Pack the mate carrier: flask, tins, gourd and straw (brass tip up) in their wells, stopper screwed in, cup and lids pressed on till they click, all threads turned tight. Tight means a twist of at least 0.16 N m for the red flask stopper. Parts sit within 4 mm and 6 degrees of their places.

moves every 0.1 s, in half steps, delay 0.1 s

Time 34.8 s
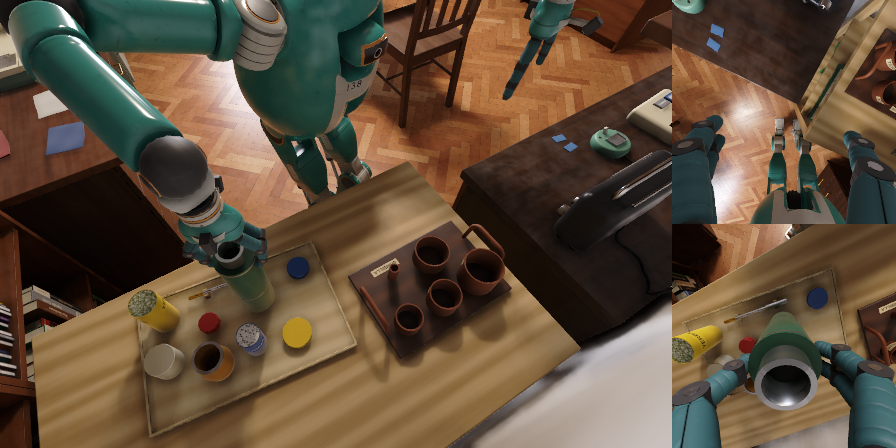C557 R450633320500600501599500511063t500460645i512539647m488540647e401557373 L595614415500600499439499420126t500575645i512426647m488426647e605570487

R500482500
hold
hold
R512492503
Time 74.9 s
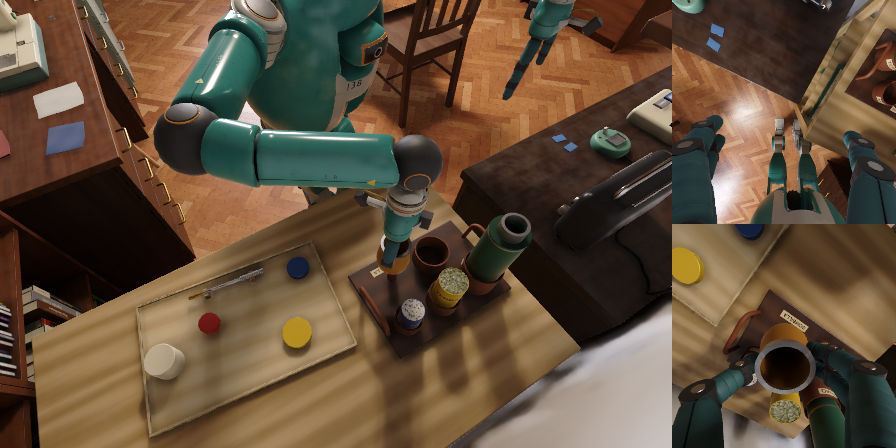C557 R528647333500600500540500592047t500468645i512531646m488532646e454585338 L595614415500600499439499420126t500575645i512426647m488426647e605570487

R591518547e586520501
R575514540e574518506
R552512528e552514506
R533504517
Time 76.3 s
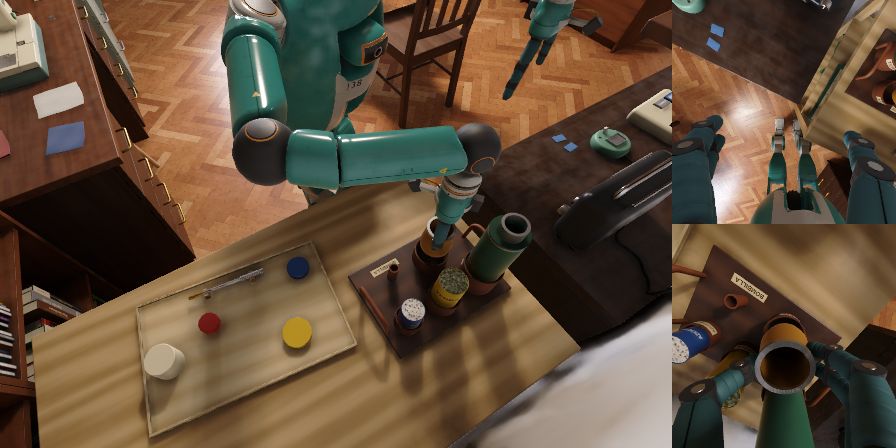C557 R547654342501600500540500592047t500468645i512531646m488532646e472591339 L595614415500600499439499420126t500575645i512426647m488426647e605570488

R500526500
R502532500
R502540500
R500538502
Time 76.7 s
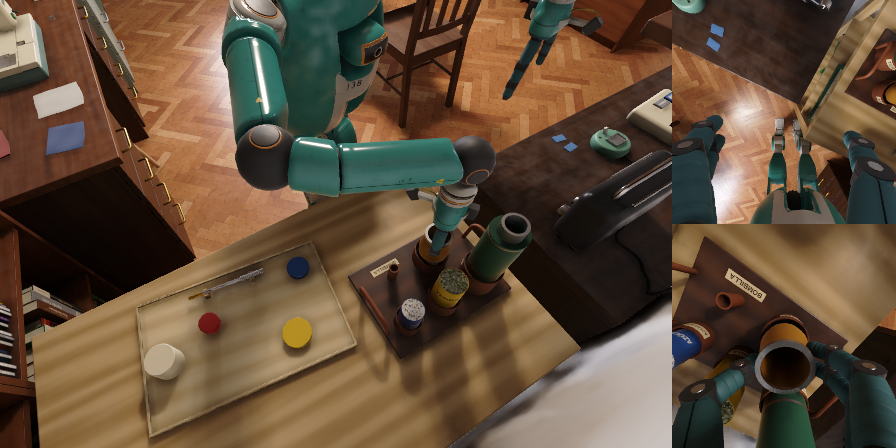C557 R547661342501600500540500592047t500468645i512531646m488532646e473595340 L595614415500600499439499420126t500575645i512426647m488426647e605570488

R500530500
R498520500
R498512500
hold
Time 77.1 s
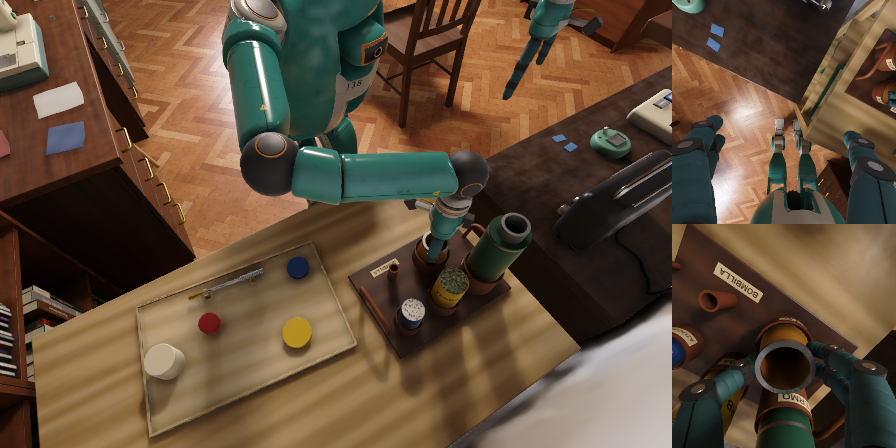C557 R547667342501600500540500592047t500468645i512531646m488532646e473597340 L595614415500600499439499420126t500575645i512426647m488426647e605570488

hold
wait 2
R500502502
R498498502t500509498i500494499m500492498
Rt500503500i500498500m500497500
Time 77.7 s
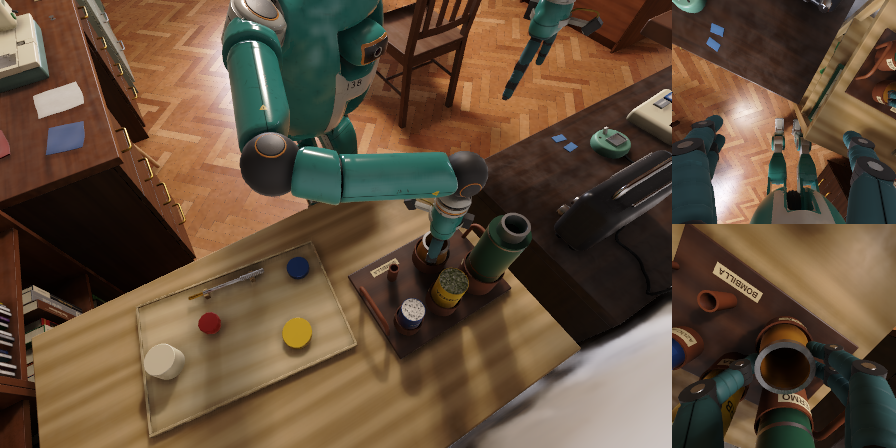C557 R547667342501600500540500592047t500468645i512531646m488532646e473597340 L595614415500600499439499420126t500575645i512426647m488426647e605570488

Rt500499500i500501500m500501500
Rt500498500i500502500m500502500
Rt500497500i500503500m500503500
Rt500496500i500504500m500504500
Rt500493500i500508500m500507500
Rt500494500
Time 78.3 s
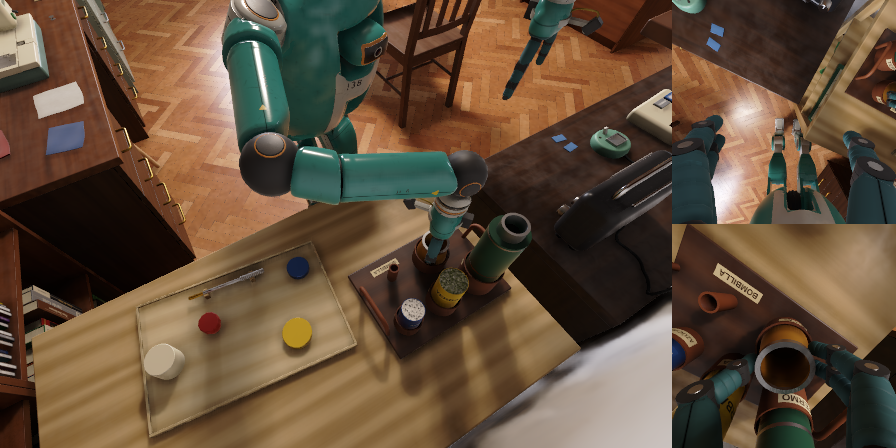C557 R547667342501600500540500592056t500463645i512535646m488536647e473597340 L595614415500600499439499420126t500575645i512426647m488426647e605570488

hold
hold
Rt500499500
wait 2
R500490500
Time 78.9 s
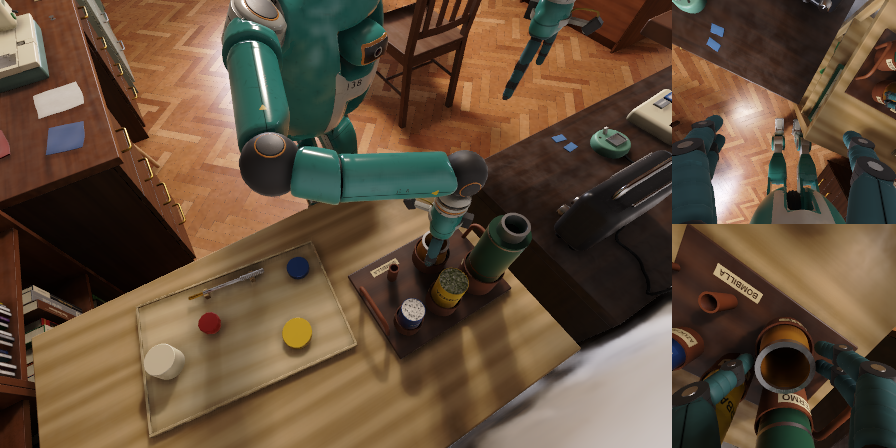C557 R547667342501600500540500592066t500458645i512541646m488541647e473597340 L595614415500600499439499420126t500575645i512426647m488426647e605570488

R500478500
R500460500
R494446500t500504500i500496500m500496500
R478438496500496500500t500512500i500488500m500488500
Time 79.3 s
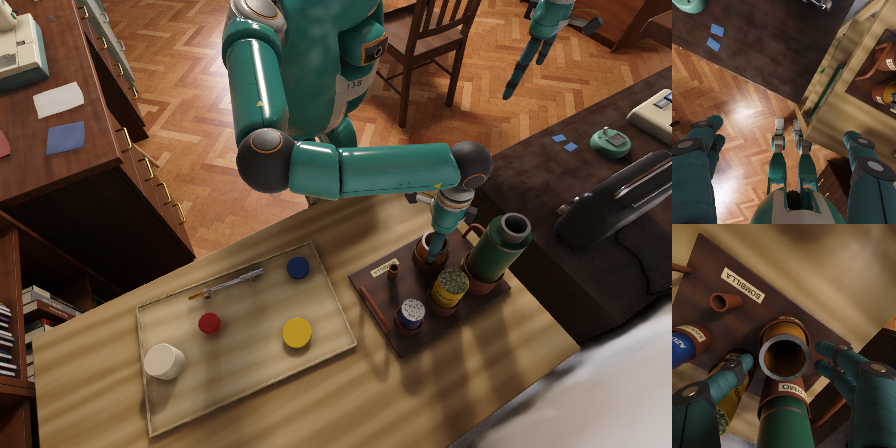C557 R547660342501600500540500592066t500458645i512541646m488541647e472595340 L595614415500600499439499420126t500575645i512426647m488426647e605570488

R458442495500492500500t500512500i500488500m500488500e456460493
R431460491500486500500t500512500i500488500m500488500
R407480487500482500500t500512500i500488500m500488500
R391500485502480502500t500502500i500499500m500499500
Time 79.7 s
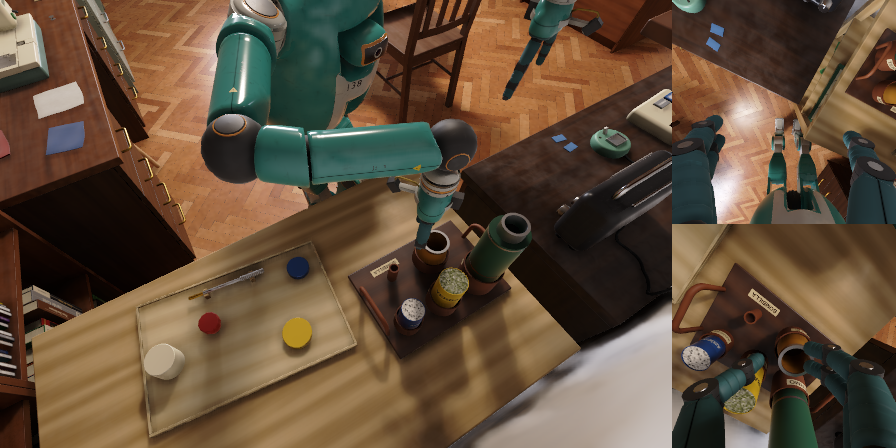C557 R532649340501600500531500595035t500474646i512526646m488526647e457585338 L595614415500600499439499420126t500575645i512426647m488426647e605570488

R385514483502478502500t500505499i500497500m500496499
R383520483500476500500t500504500i500497500m500496500
R383522483500476500500
R383522485500478500500i500496500m500496500
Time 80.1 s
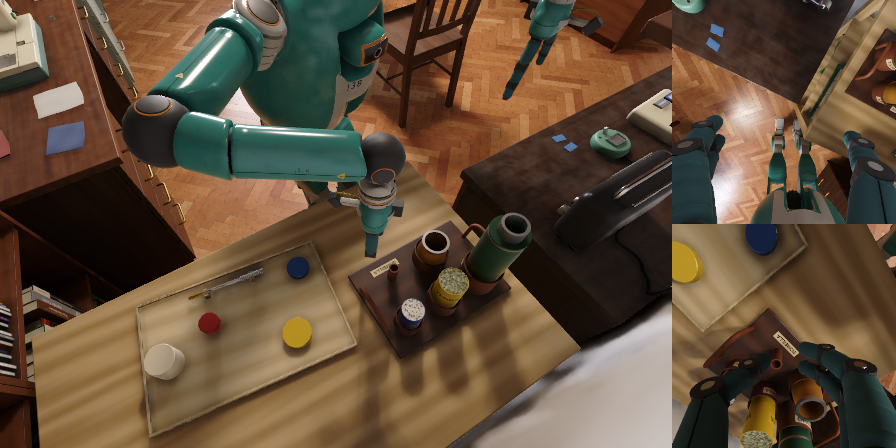C557 R510652337501600500516500599028t500478645i512523646m488522646e439581341 L595614415500600499439499420126t500575645i512426647m488426647e605570488

R385522485500478500500t500503499
R385522483500478502500t500508497i500494498m500494498
R383522483500478502500t500502500i500499500m500499500
R383522483500478500500t500504499i500497499m500496499
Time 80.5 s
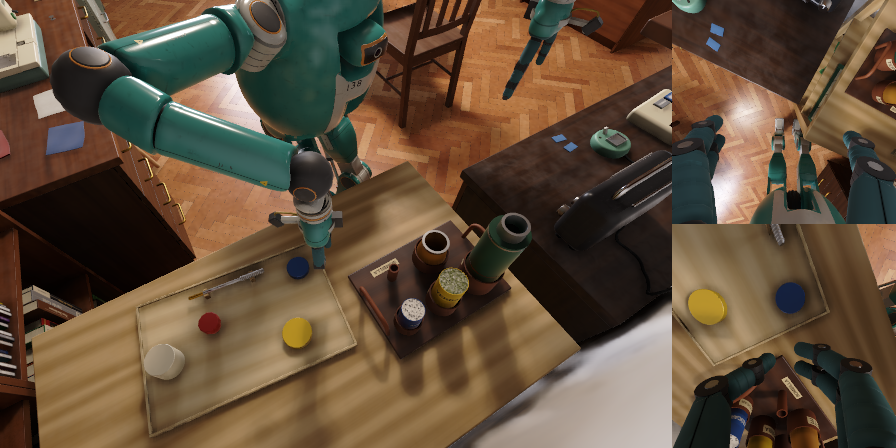C557 R480658333500600500497500600017t500484644i512518645m488517646e416567354 L595614415500600499439499420126t500575645i512426647m488426647e605570488

R385522485500478500500t500496502i500501501m500502501
R385522483500476500500e464460549
R385522483500476500500e468468544
R383522483500478500500
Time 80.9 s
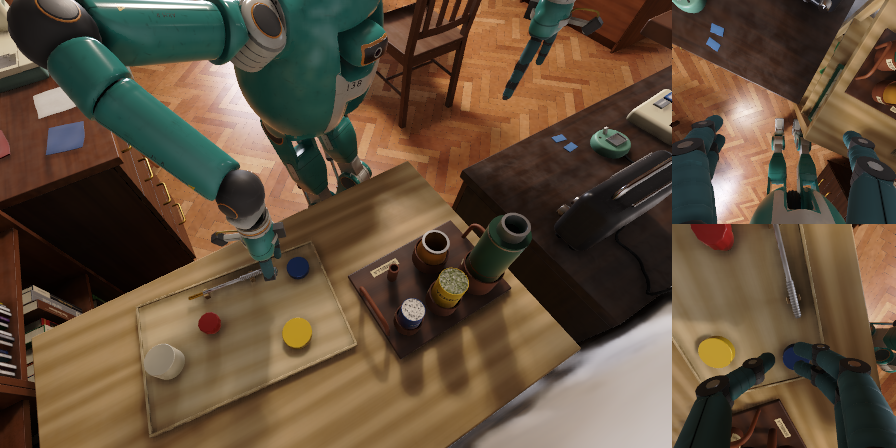C557 R454663330501600501479500598021t500481646i512519646m488519646e408557365 L595614415500600499440499420126t500575645i512426647m488426647e605570488

R383522483498478502500
R397522486498478502500
R413516487500482502500
R437512489500488500500
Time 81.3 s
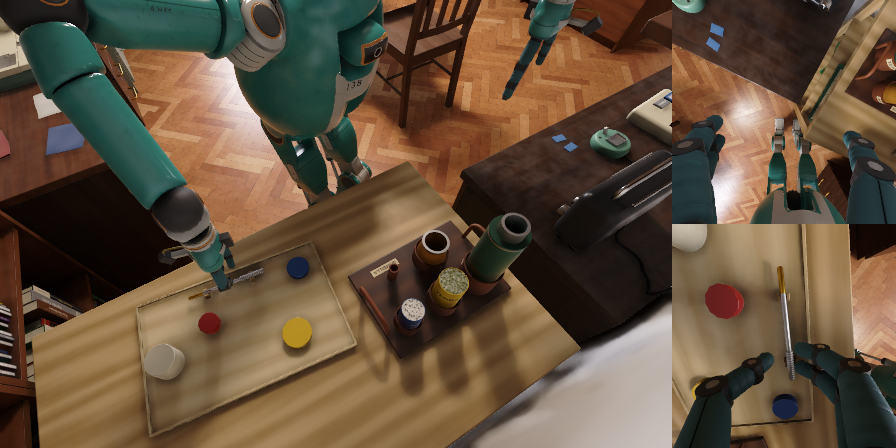C557 R433666327500600500466500594022t500480646i512519646m488519646e405554370 L595614415500600499439499420126t500575645i512426647m488426647e605570488

R462508493500492500500
R482504499
R496500500
hold
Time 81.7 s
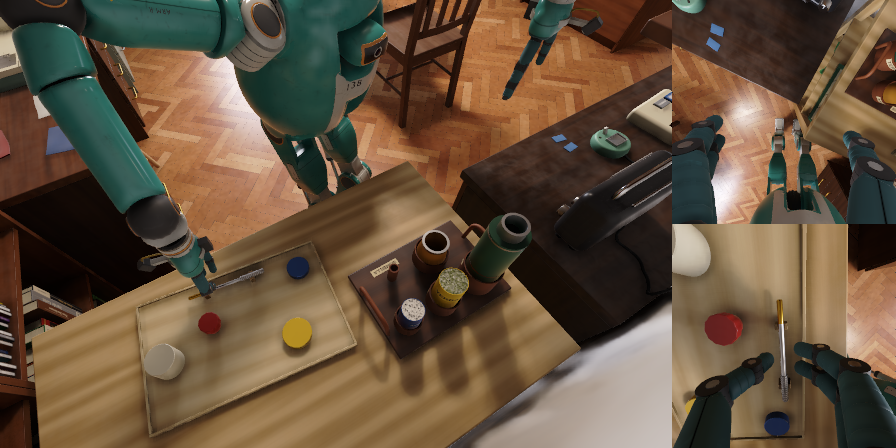C557 R426668326500600500462500592022t500480646i512519646m488519646e404554371 L595614415500600499439499420126t500575645i512426647m488426647e605570488

hold
hold
R502508500t500503499i500499500m500499500
R502516500500498500500t500507498i500496499m500496499
R502526498t500503499i500499500m500498500
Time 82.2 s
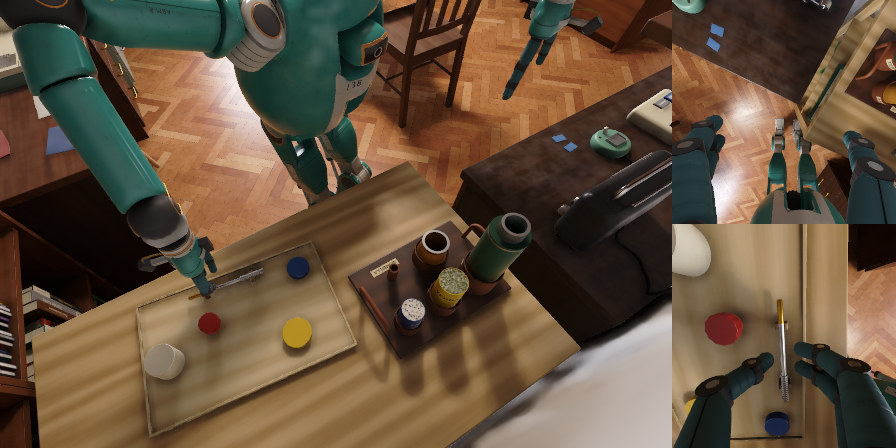C557 R426668326500600500462500592021t500481646i512519646m488519646e404554370 L595614415500600499439499420126t500575645i512426647m488426647e605570488

R504534496t500506498i500495499m500495499
R504540498t500497501i500500501m500500501
R500538498t500500502i500498501m500498501
R500526500t500500501i500499500m500499500
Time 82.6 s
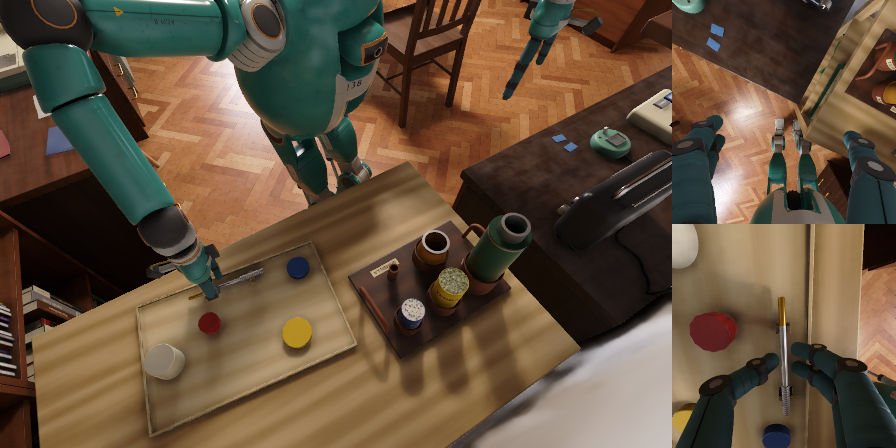C557 R427677326500600500461500592014t500485644i512516646m488516646e407559365 L595614415500600499439499420126t500575645i512426647m488426647e605570488

R500514500t500501500i500498500m500498500
R500506500m500499500
hold
hold
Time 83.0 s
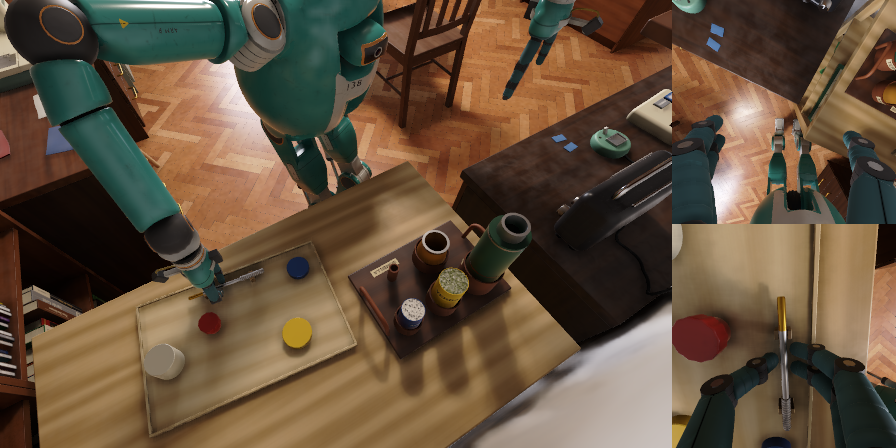C557 R427680326500600500461500592012t500485645i512514647m488514647e407560364 L595614415500600499439499420126t500575645i512426647m488426647e605570488

Rt500503500i500496500m500496500
Rt500504500i500495500m500495500
Rt500504500i500495500m500495500
Rt500504500i500495500m500494500
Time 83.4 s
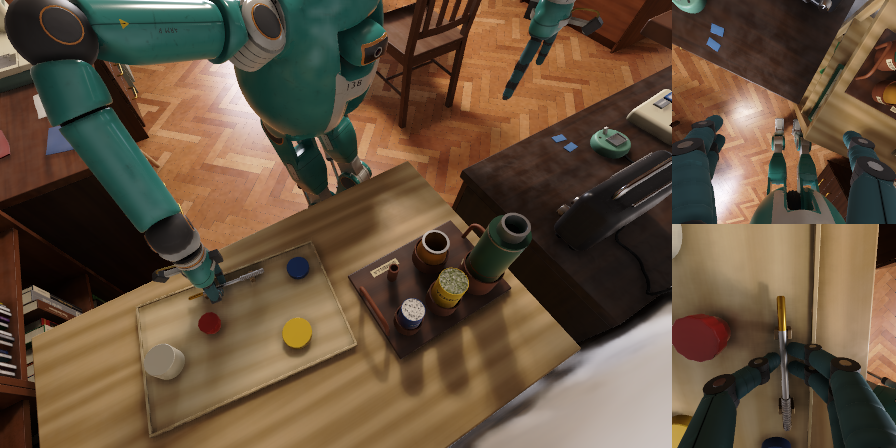C557 R427679326500600500461500592005t500488646i512510647m488510647e407560364 L595614415500600499439499420126t500575645i512426647m488426647e605570488

Rt500502499i500498499m500498499
Rt500507497i500495497m500495497
Rt500511494i500491495m500491495
Rt500512494
R500498500m500491496
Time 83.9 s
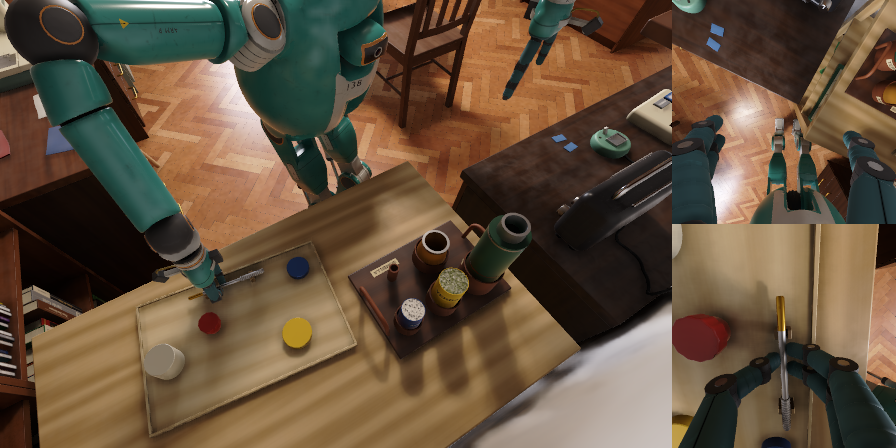C557 R427680326500600500461500592003t500489645i512509646m488509646e407560364 L595614415500600499439499420126t500575645i512426647m488426647e605570488

R500492500
R500486500i500491497
R500480500
R500474500
